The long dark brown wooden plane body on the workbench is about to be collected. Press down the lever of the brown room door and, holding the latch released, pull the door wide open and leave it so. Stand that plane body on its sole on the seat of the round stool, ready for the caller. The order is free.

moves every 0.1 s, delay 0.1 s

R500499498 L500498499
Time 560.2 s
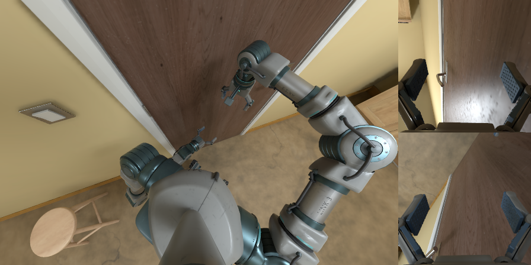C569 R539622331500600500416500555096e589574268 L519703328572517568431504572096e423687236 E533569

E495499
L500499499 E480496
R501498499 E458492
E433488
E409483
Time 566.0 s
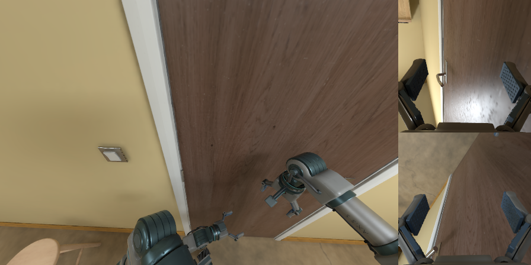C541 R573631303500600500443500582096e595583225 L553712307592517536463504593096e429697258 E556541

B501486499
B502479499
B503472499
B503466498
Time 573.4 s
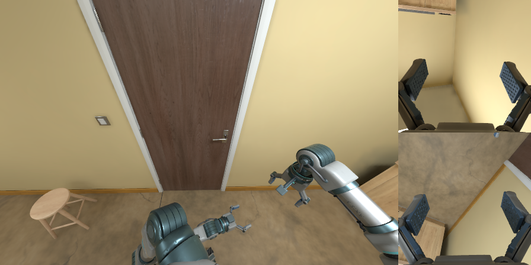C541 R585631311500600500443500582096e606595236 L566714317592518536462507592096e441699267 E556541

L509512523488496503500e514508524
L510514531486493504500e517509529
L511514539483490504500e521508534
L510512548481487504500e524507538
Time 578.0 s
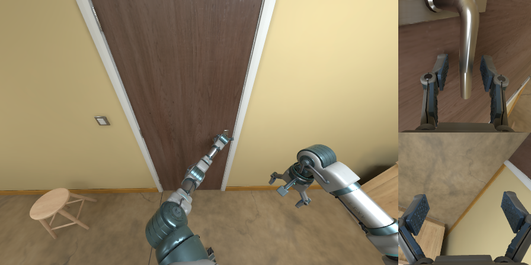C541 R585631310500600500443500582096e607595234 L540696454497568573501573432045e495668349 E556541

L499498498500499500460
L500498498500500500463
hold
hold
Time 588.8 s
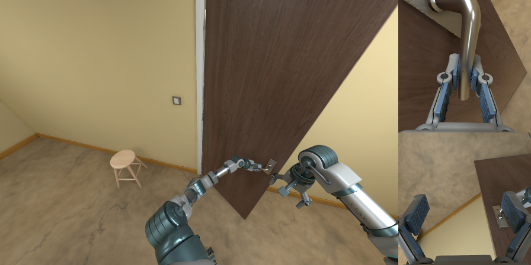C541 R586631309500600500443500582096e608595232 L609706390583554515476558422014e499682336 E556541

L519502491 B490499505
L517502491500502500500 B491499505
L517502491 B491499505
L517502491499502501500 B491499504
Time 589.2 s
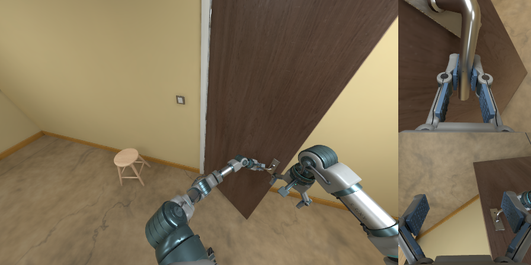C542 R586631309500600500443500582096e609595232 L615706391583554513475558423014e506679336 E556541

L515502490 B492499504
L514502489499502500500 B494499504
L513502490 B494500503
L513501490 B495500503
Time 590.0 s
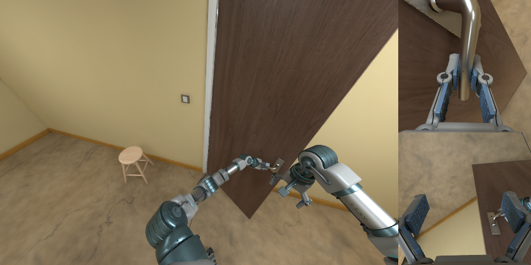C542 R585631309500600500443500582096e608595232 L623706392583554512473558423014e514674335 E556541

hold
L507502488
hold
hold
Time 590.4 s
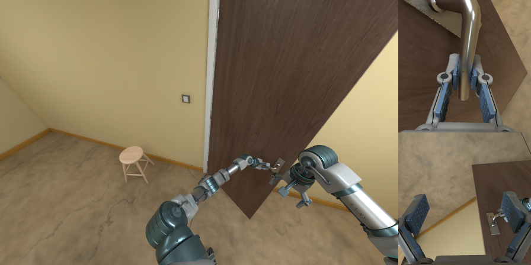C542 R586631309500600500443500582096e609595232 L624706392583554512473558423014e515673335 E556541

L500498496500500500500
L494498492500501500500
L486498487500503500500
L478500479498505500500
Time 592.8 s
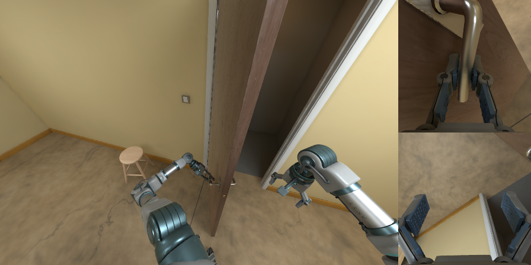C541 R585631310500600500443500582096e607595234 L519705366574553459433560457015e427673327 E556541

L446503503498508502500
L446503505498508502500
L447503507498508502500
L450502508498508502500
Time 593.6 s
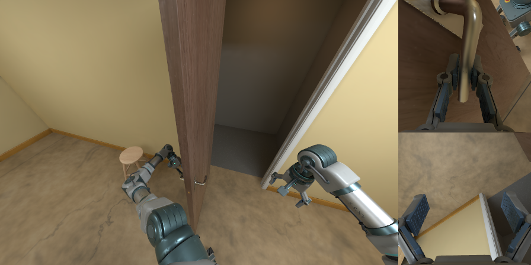C541 R585631310500600500443500582096e608595234 L476705375561553441424560476015e420660331 E556541

L483502501e504496506
L491500499502500501500e501502500
L498498498505499500500
L500496499509499499500
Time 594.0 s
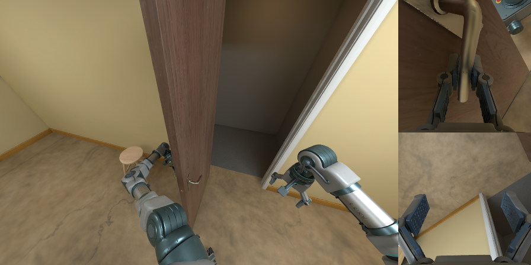C541 R586631310500600500443500582096e608595233 L469705377558555440423561482014e419656333 E556541

L501494501513499497500
L501492502515499496500
L501491502515498495500
L501490502516498495500
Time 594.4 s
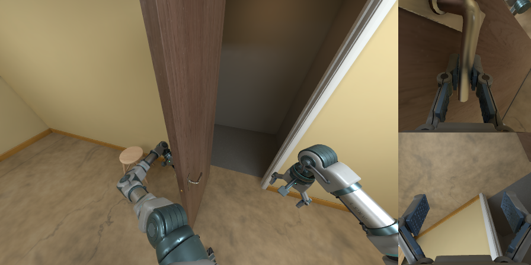C541 R586631310500600500443500582096e608595234 L470702379561562451426567494014e415657329 E556541

L500490502516499495500
L500490502515499495500
L500491502513499495500
L500493501509499496500
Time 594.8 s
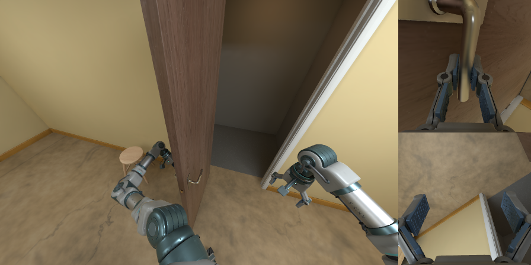C541 R585631310500600500443500582096e608595234 L470698381566567468432572512014e412660321 E556541

L500495501506498497500
hold
L500497500502499499500
hold
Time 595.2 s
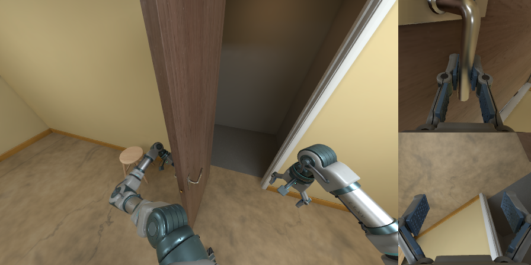C541 R585631310500600500443500582096e607595235 L470696382569567475435574518014e411662317 E556541

hold
L501497500501500500536
hold
L500498499
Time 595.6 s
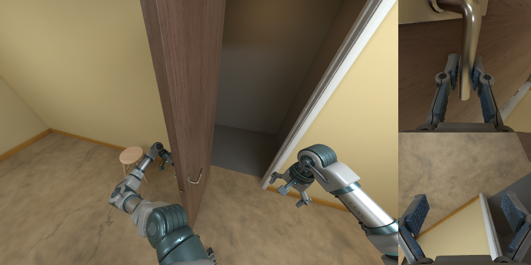C541 R585631310500600500443500582096e608595234 L471696382570568476435574518024e411662317 E556541

hold
hold
hold
L496494499
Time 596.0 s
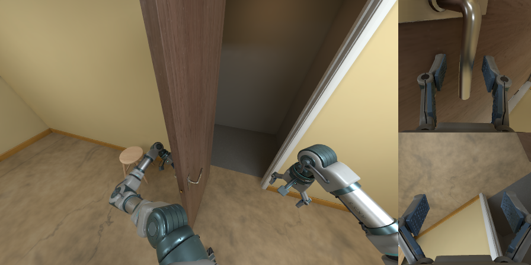C541 R586631310500600500443500582096e608595234 L471696382570568476435574519050e411662317 E556541

L490488502
L482480504501500500505
L475473505502500499500
L471471503501500499505
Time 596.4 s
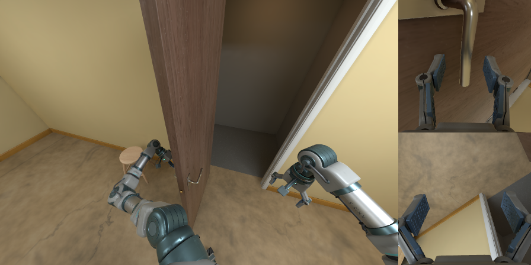C541 R586631310500600500443500582096e608595234 L465690383570568477435573519055e410661317 E556541

L470474497501500501500
L473480488500499502500e491491491
L477488478499499502500e489495483
L481497468498499503500
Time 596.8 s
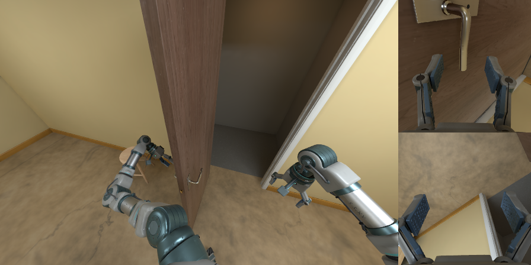C541 R586631310500600500443500582096e608596234 L453681381569569478434572519058e407657315 E556541

L484505459497498504500
L487510453497498504500
L488513450497498504500
L491515450496498505503
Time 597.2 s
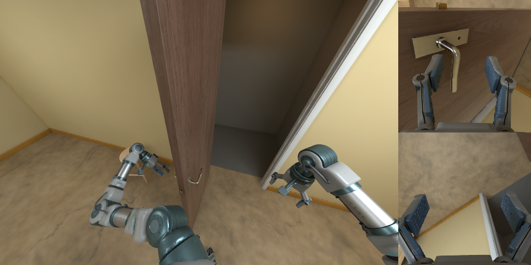C541 R586631310500600500443500582096e608595234 L446685361565573478428568514058e401660294 E556541

L496516452496499505500
L502519455497499504504
L507522458497499504500
L513524461497499503504
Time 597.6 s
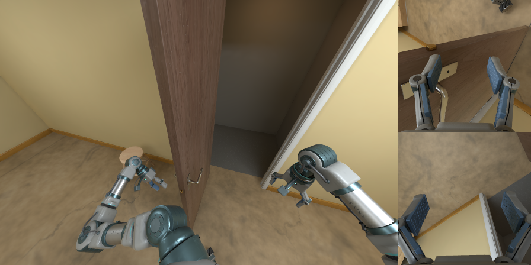C541 R586631310500600500443500582096e608595235 L446694342560576476423564509064e401663276 E556541

L519526464497499503500
L524528467498499503505
L528530469498499503500
L530530470498498502504
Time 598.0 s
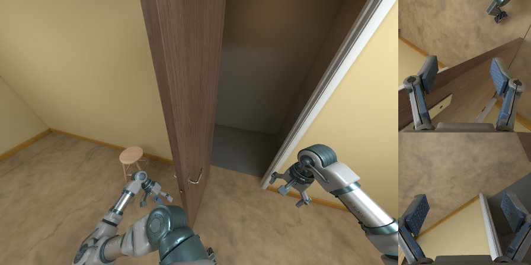C541 R586631310500600500443500582096e608595235 L454705329558578474421561505073e404666266 E556541

L530530470498499502500
L530530470498499503505
L530530471499499503500
L530530471499499503505
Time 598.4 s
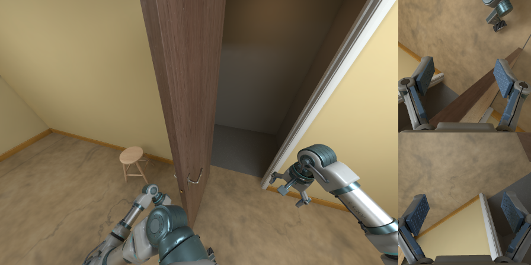C541 R586631310500600500443500582096e607595235 L468720317555579473418557502082e410671257 E556541

L530530470498499502500
L529530470498498502505
L529530471499498503500e523513481
L529528472499499503503e524513483
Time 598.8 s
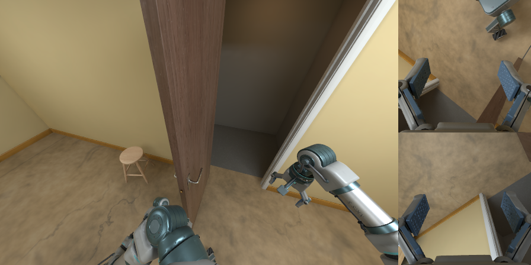C541 R585631311500600500443500582096e607595235 L481734304553580472416554499091e418676249 E556541

L526525474499499502500
L521521479499499502500
L515515485
L508508491499500501500
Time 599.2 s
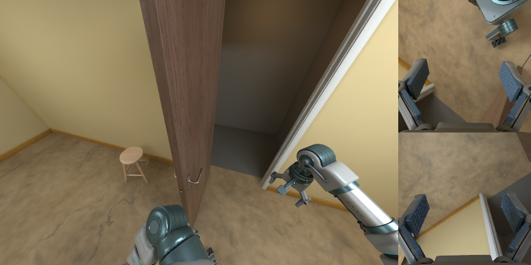C541 R585631311500600500443500582096e607596236 L492746294550582471414551496094e428681242 E556541

L503502495
L500499498
hold
hold
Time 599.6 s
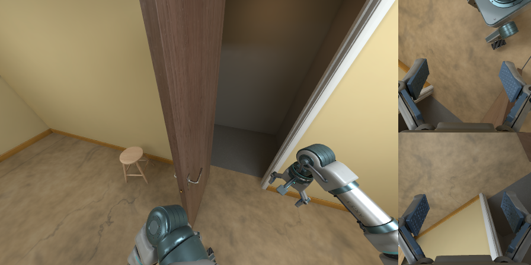C541 R585631311500600500443500582096e607596236 L493747294550582471414551496094e429682241 E556541

hold
hold
L499499500
hold
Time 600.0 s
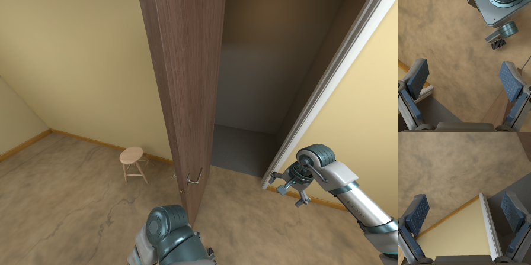C541 R585631311500600500443500582096e607596236 L493747294550582471414551496094e429682242 E556541

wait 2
E495500
E479500
E454501
E425503
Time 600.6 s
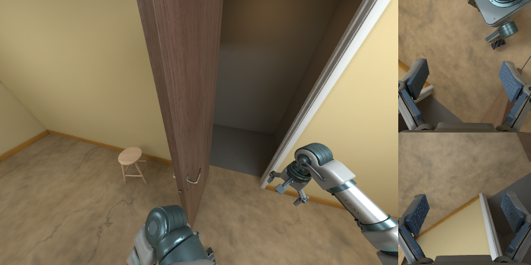C541 R581631315500600500439500580096e606596241 L490747293551582473414551492094e428682238 E553541

E397504
E373505
E354506
E340506
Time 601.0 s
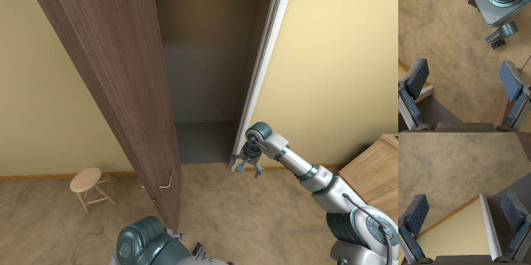C542 R544631338500600500415500552096e595595278 L467746285557582493423551461094e429681211 E532541

E332506
E331506
E336506
E348506
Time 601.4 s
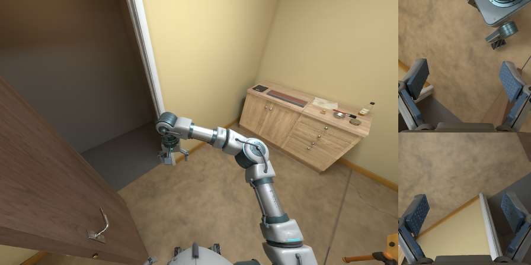C544 R462630339500600500401500484096e539595327 L438746248548582533467551420094e458681168 E491543

E366505
E389504
E416503
E446502
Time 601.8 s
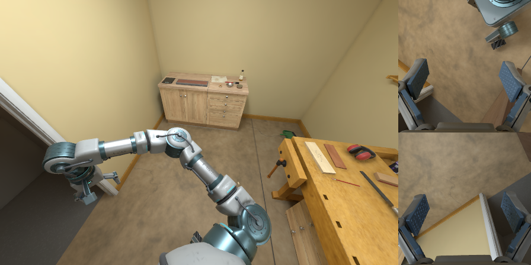C545 R402630292500600500432500426096e471594329 L440745205518582555523551417094e505680154 E453544

hold
hold
hold
hold
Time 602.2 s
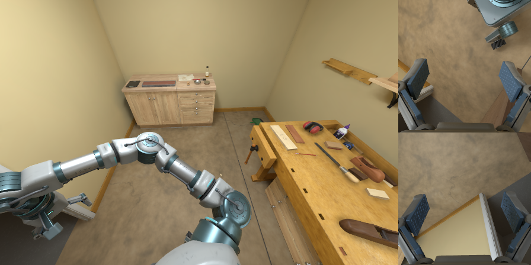C545 R395630278500600500443500418096e457594324 L443745197510582557534551421094e515680156 E445545

hold
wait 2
B500500498
B499499492
B498497484
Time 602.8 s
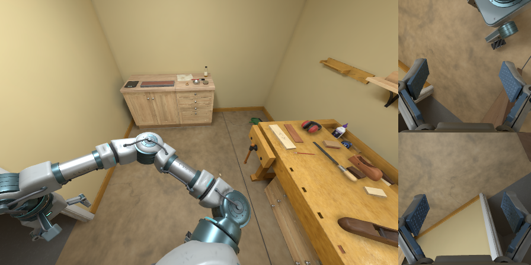C545 R395630277500600500443500418096e457594324 L443745197510582557534551421094e515680156 E445545

B497495476
B496494468
B495493461
B494491454
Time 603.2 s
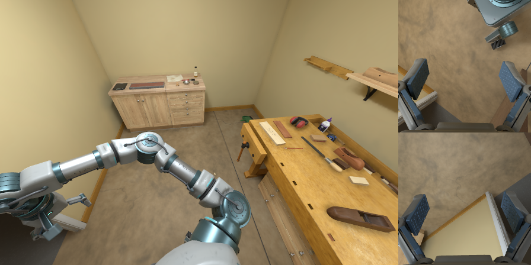C545 R395630278500600500443500418096e456594324 L444745198510582557534551421094e516680156 E445545

B493490447
B492490441
B491489436
B490488431
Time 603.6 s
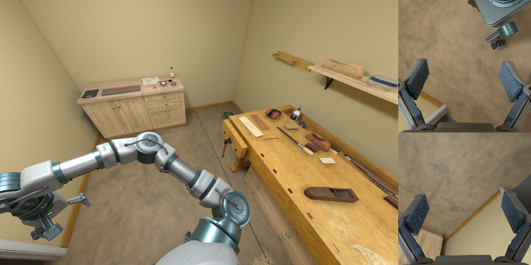C545 R395630278500600500443500418096e458594325 L444745197510582557534551421094e515680156 E445545

B490487427
B490487423
B489486421
B489486419
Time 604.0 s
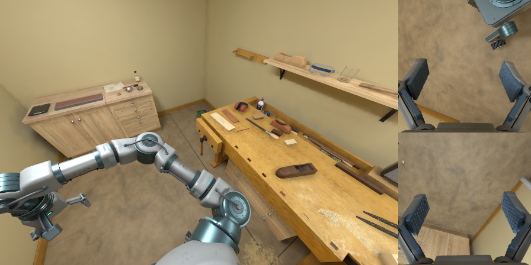C545 R395630277500600500443500418096e454594323 L444745197510582557534551421094e517680156 E445545

B489485417
B489486418
B488486418
B489486419
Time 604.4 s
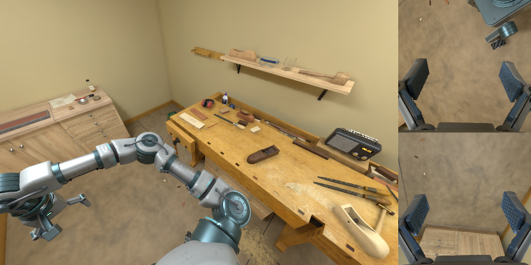C545 R395630277500600500443500418096e453594322 L444745197510582557534551421094e517680155 E445545

B489486422
B490487425
B490487428
B491488432
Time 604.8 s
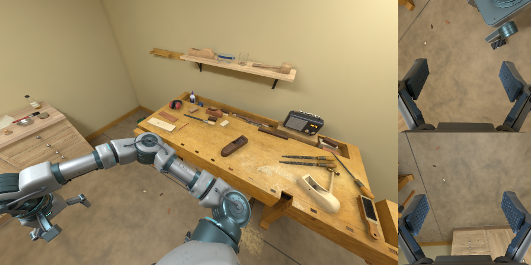C545 R394630277500600500443500418096e457594324 L443745197510582557534551421094e515680155 E445545

B491489437
B492490443
B493491449
B495492456
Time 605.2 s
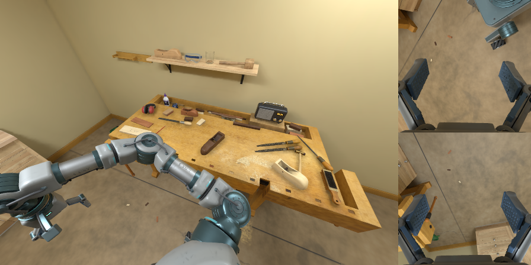C545 R394630277500600500443500418096e456594324 L443745197510582557534551421094e514680155 E445545

B496494463
B496495471
B497496478
B498497486
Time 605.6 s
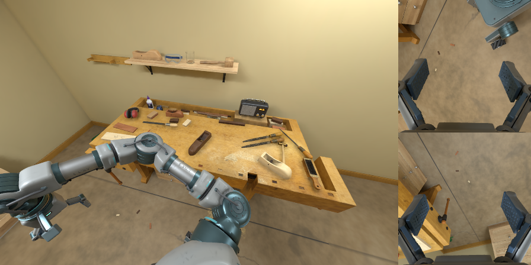C545 R394630277500600500443500418096e457594324 L443745197510582557534551421094e515680155 E445545

hold
hold
hold
hold
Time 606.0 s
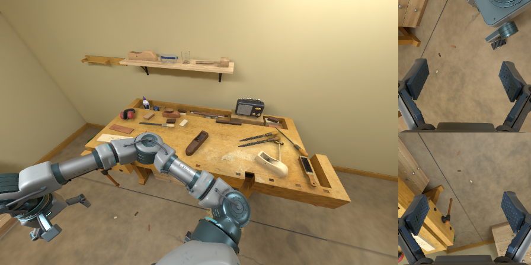C545 R394630277500600500443500418096e457594324 L443745197510582557534551421094e515680155 E445545

R501499502500502500500
R501500507500505501500
R500501513500510501500
R499503518499514501500e504507510
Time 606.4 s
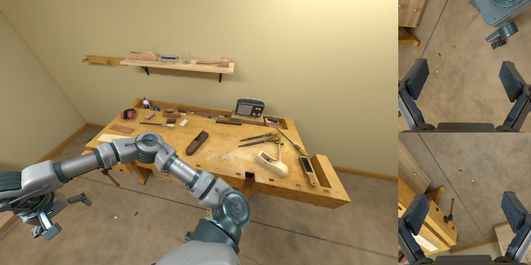C545 R394630279499600500439500421096e457594325 L443745197510582557534551421094e515680156 E445545

R498504523499518502500e505510513
R497506528500522502500e508509515
R497507533500526503500e508510516
R498509537499529503500e510513519
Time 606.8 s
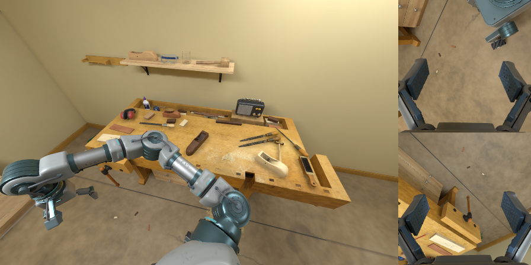C545 R392633292496600500415497447096e461598332 L443745197510582557534551421094e515680156 E445545

R500511542499533503500e511514520
R501513547499536503500e513514521
R503516551500539503500e516516522
R506518554500542503500e519517523
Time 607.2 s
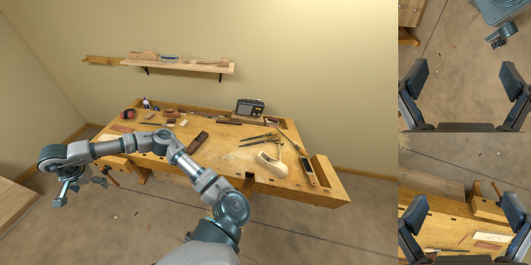C545 R392640312493600501400493498096e467605342 L443745197510582557534551421094e515680155 E445545

R510520557500545503500e521518523
R513522560500547503500e525518523
R517524562500548503500e526519522
R522526564501550504500e528520522
